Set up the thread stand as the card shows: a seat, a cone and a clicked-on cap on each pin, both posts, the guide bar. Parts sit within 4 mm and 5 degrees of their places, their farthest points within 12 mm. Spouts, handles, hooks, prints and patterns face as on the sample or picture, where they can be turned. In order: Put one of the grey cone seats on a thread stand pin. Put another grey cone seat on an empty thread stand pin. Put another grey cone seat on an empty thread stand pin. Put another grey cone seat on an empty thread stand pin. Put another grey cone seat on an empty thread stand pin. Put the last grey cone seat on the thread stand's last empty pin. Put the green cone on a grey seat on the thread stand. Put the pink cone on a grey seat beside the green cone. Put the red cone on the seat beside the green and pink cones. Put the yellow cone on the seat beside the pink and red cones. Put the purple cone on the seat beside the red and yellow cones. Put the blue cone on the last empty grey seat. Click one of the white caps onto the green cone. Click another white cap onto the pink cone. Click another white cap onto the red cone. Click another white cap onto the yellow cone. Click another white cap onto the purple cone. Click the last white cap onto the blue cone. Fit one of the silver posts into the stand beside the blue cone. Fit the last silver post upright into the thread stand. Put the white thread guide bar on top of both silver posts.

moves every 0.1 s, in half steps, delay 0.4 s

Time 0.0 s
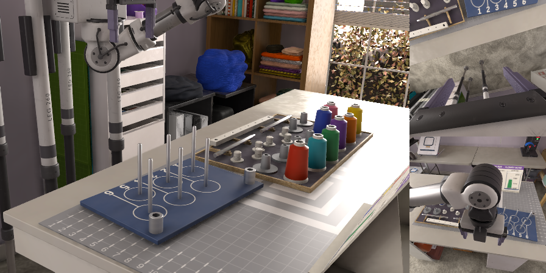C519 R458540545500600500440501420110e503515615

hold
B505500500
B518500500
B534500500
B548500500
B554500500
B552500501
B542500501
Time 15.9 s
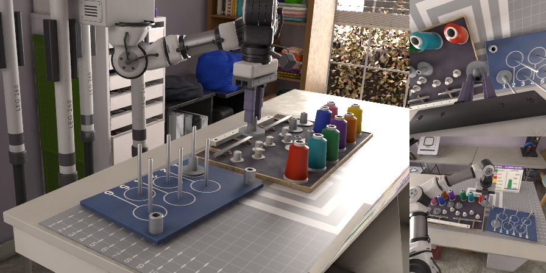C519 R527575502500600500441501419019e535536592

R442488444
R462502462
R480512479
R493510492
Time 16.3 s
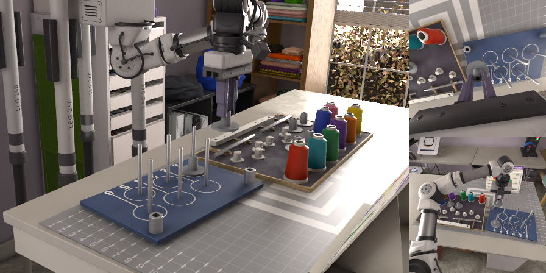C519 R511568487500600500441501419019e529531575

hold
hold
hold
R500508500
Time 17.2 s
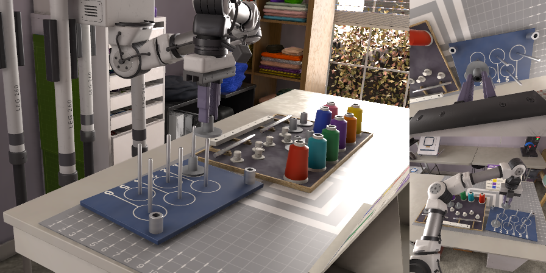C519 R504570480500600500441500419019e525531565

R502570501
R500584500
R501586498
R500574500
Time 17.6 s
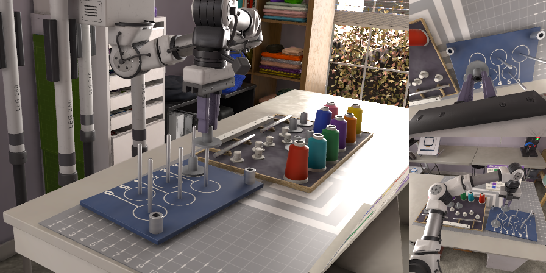C519 R504576480500600500441500419019e526534566

R500554500
R500534500
R500516500
hold
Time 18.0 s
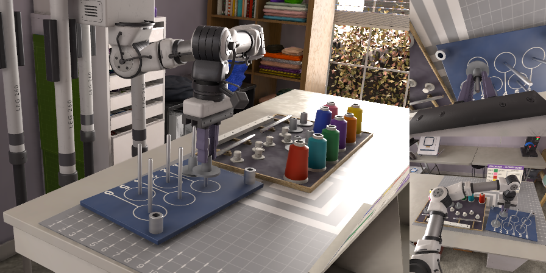C519 R504592480500600500441500419019e528541566

hold
R500502500500500500515
hold
hold
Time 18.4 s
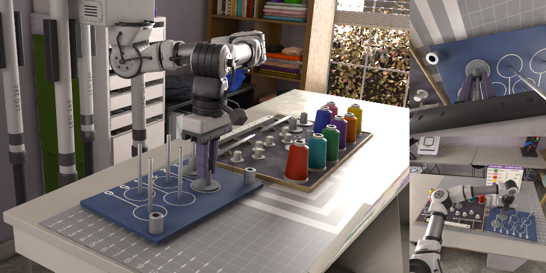C519 R504598480500600500441500419019e529545567

hold
R500500500
hold
R500492500
R500482500
R500460500
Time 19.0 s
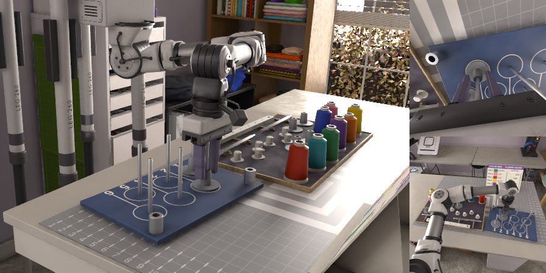C519 R504599480500600500441500419034e529545567

R500434500
R501410503
R505398507
R517406519
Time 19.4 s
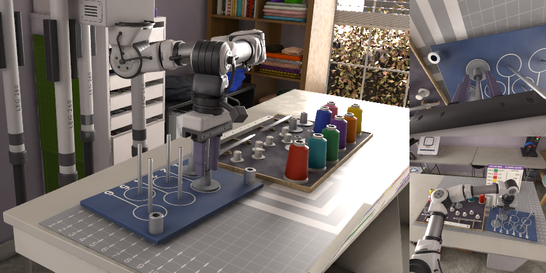C519 R504596480500600500441500419034e529544567

R531430534
R548462553
R562494568
R571516578500500500503
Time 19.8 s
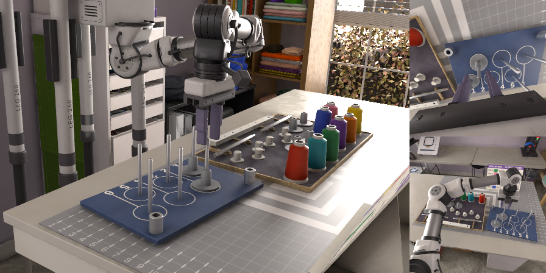C519 R505578481500600500441500419034e527536567

R573528581
R573530581
R572530580
R572528580
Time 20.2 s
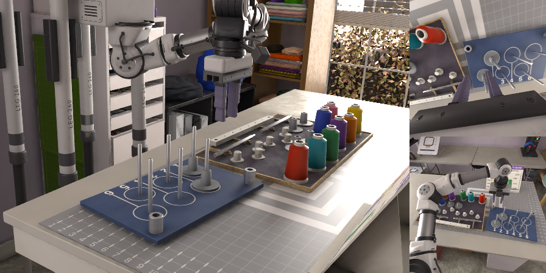C519 R515571492500600500441500419034e530533577

R573530581
R573530581
R573530581
R573530578
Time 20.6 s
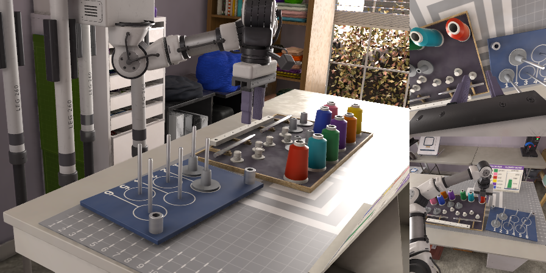C519 R530577509500600499441500419037e536537595

R573532578
R569532577
R563530571
R549526556
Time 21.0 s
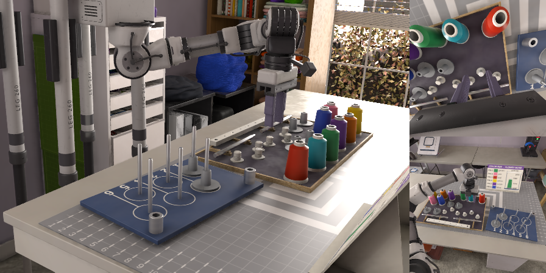C519 R545583525500600499441500419037e537542612

R533522535
R518514517
R508506507
hold
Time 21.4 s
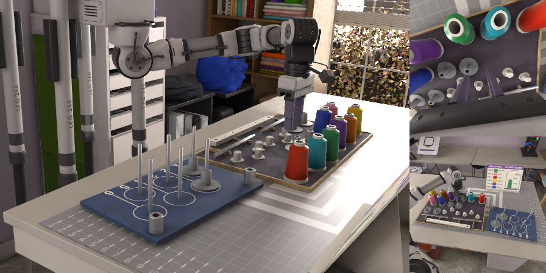C519 R559590540500600500441500420037e536547625

hold
hold
R498506499
R498514499
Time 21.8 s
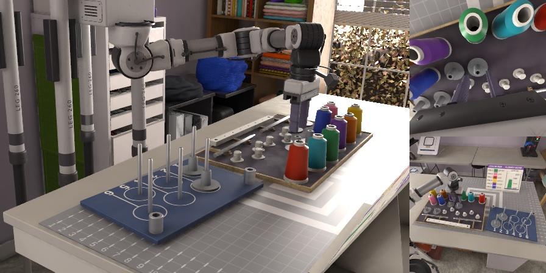C519 R562592543500600500441500420037e535549629

R498526499
R500532500
R500528500
R500520500
R500510500
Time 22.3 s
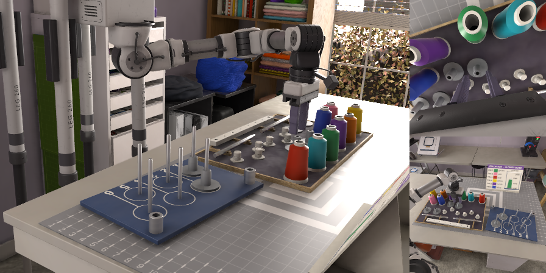C519 R562594543500600500441500420037e535550629

hold
hold
R500500500500500500463
hold
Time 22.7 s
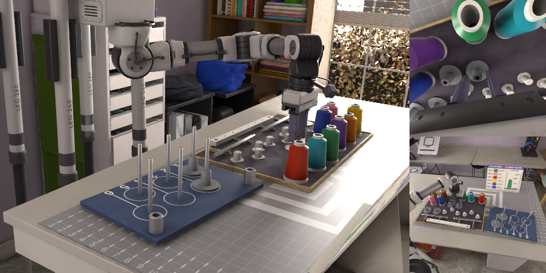C519 R562599543500600500441500419037e535552629

hold
hold
hold
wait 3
R500492500
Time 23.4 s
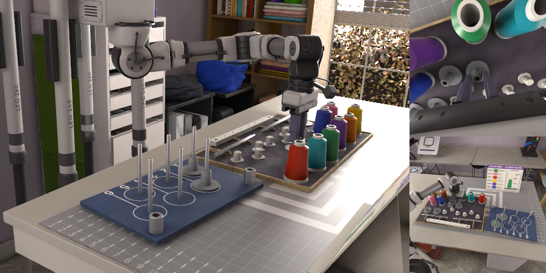C519 R562599543500600500441500419020e535553629

R499480497
R488460489
R470440476
R448432461e501454470
R431434447e496430463
R418444437e495430453
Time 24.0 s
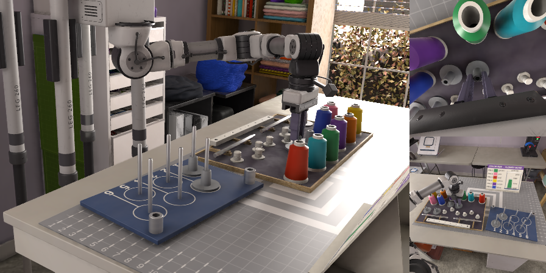C519 R562598543500600500441500419019e535552629

R414454432
R411464430
R411468430
R409468429
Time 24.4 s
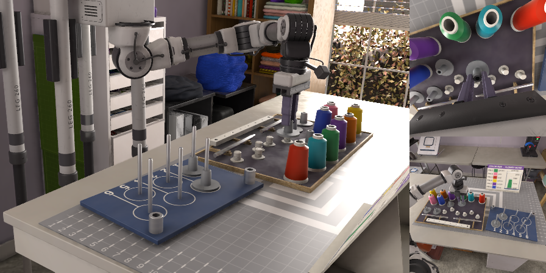C519 R553585536500600500441500419019e535542624

R409468429
R410470428e493482420
R411472430e490488416
R411472430
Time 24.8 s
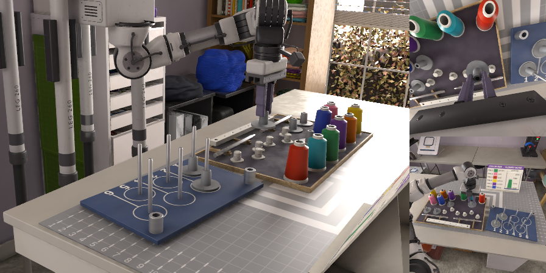C519 R535577522501600500441500419019e535533612

R409470429
R407472428
R410478428
R415488431
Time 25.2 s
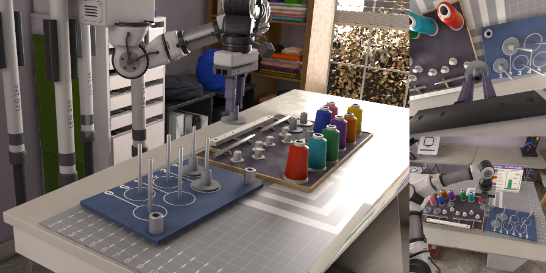C519 R516571508500600500441500419019e533529595

R418502437
R437514453499502502500
R465524473
R488520489
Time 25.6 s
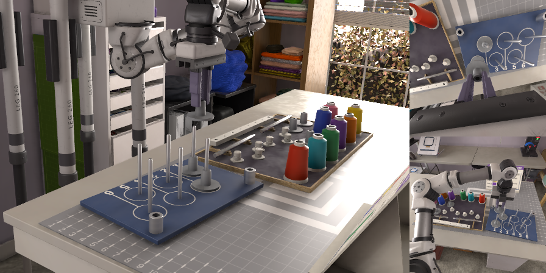C519 R497565493501600500441501419019e527525577

R498512496
hold
hold
hold
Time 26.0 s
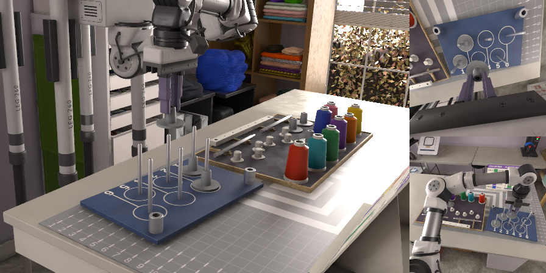C519 R484567483500600500440500420019e522525565

R499506502
R498514503
R501522503
R502524501
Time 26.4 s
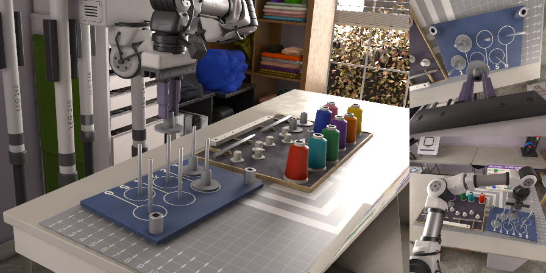C519 R484569483500600500440500420019e522525564

R500534500
R500548500
R500570500
R500584500
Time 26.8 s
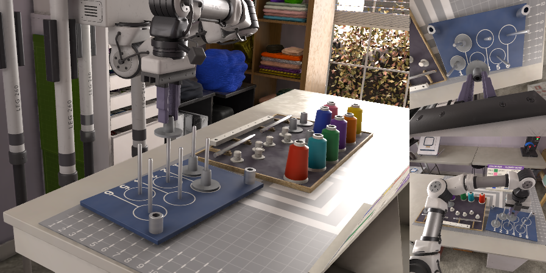C519 R484572483500600500440500420019e522526565

R500586500
R501574498
R500554500
R500534500
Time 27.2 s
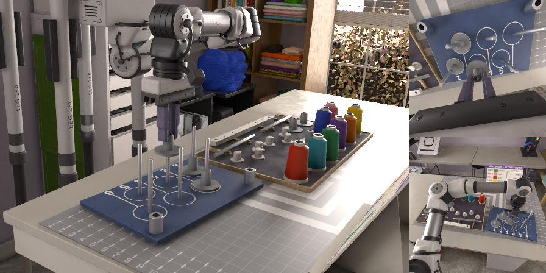C519 R484583483500600500440500420019e524531564

R500516500
hold
hold
R500500500500500500515
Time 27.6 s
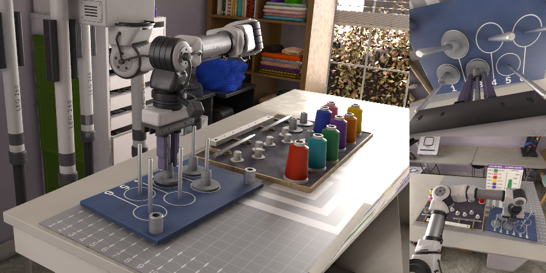C519 R484597483500600500440500420019e526538564

hold
hold
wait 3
R500494500
R500482500
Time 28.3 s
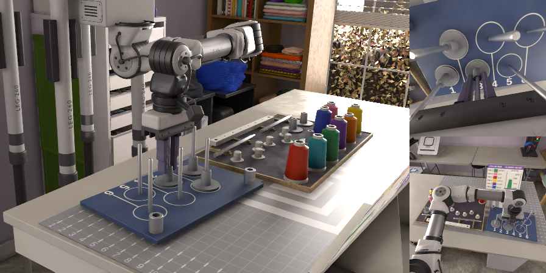C519 R484598483500600500440500420020e526539564

R500458500
R500430500
R502406504
R509394508e486446513
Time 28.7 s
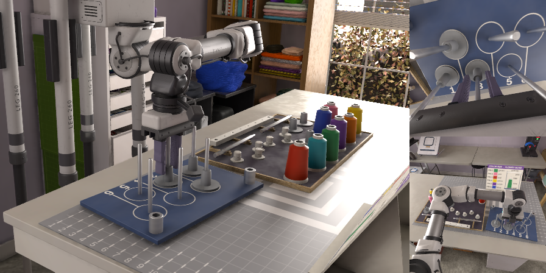C519 R484598483500600500440500420034e526539564

R523406520
R542430536
R562464552
R577494563
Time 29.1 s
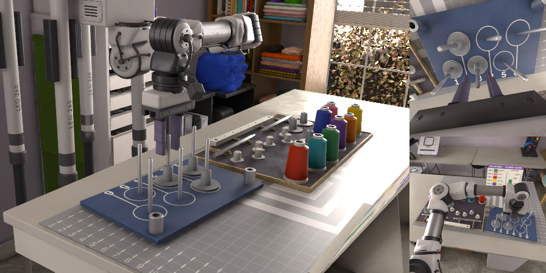C519 R484585484500600500440500420034e525533565

R586514570501500498503
R589522574
R587522573
R587524573
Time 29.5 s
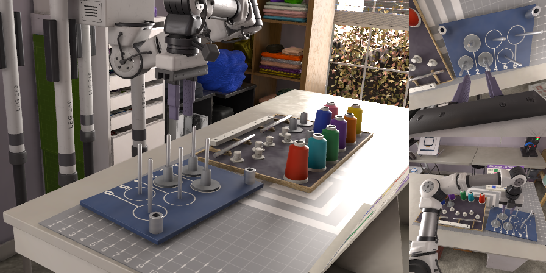C519 R492570490500600500440500420034e526526573

R587524573
R587524573
R587522573
R587524573
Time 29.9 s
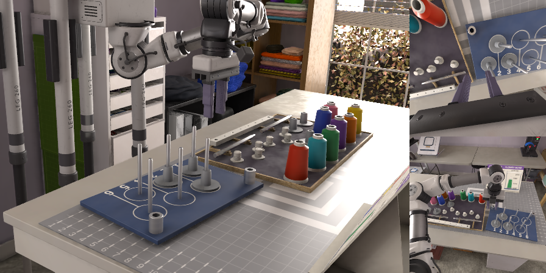C519 R510573505500600500440500420037e533530591

R590524572
R589524574e494518570
R587522573
R587522573
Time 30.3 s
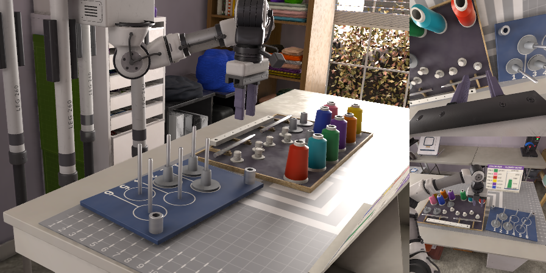C519 R528578519500600500440500420037e535536609

R587524573
R587526573
R583526568
R577524563
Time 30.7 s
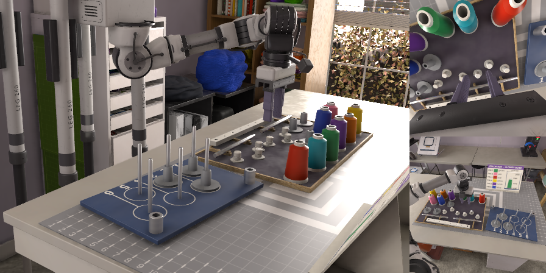C519 R546583534500600500440500420037e535540623

R562522552
R542520536
R522512517
hold
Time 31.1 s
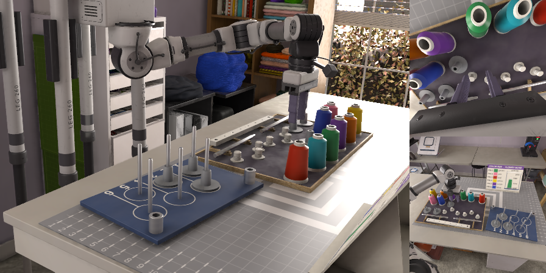C519 R564588549500600500440500420037e533545633

R502502501
hold
hold
R498506499
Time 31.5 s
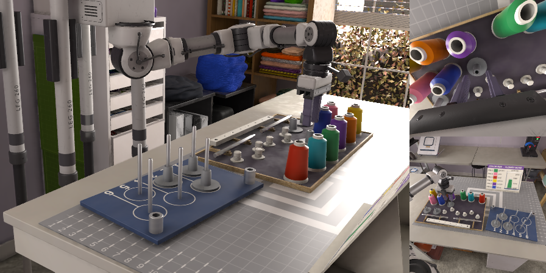C519 R573592557500600500440500420037e532547636

R498514499
R500526500
R501532498
R501528498
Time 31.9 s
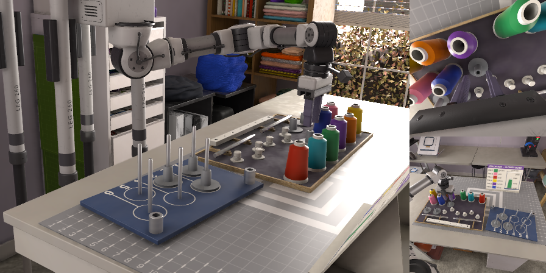C519 R574592557500600500440500420037e532547637

R500520500
R500510500
hold
hold
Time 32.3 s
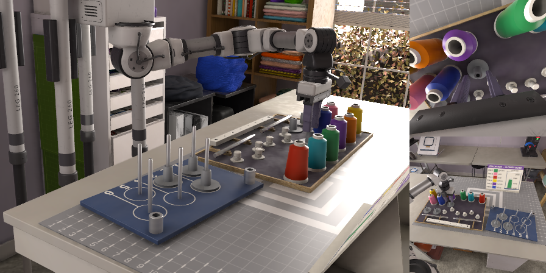C519 R574597557500600500440500420037e532549637

R500500500500500500463
hold
hold
hold
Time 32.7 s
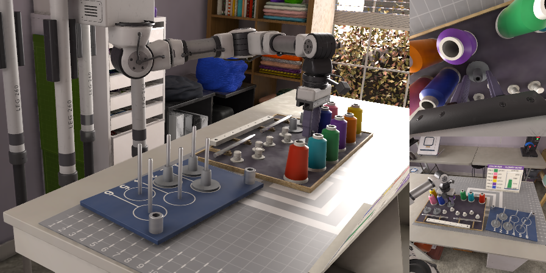C519 R574600557500600500440500420037e532551637

hold
hold
R498498499
R498486499
R496472495
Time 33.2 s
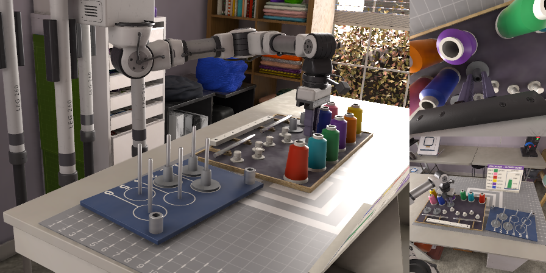C519 R574600557500600500440500420018e532551637

R485448482
R471432467
R450430446
R437440429
R431452419
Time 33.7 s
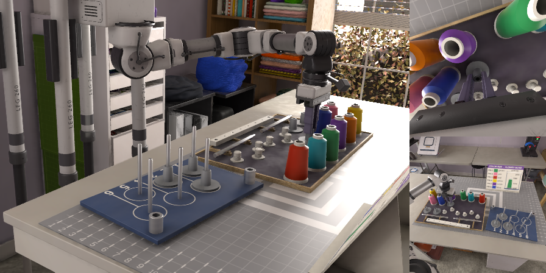C519 R573597556500600500440500420018e532549637

R427462414
R425472413
R422478414
R423480412
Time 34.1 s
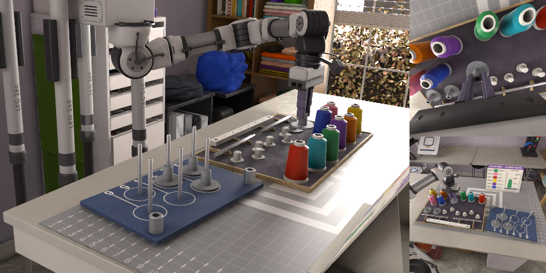C519 R564584546501600500440500420018e533542630

R423480412
R423480412
R423480412
R423480412
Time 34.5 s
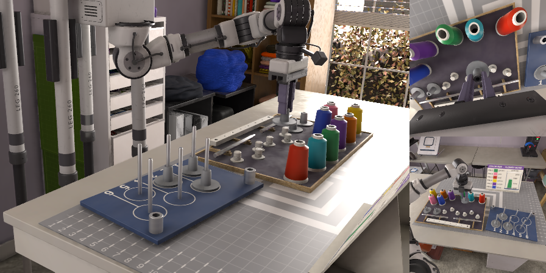C519 R549577529501600500440501420018e535537617

R423480412499500502500
R422478414
R422480414
R423480412
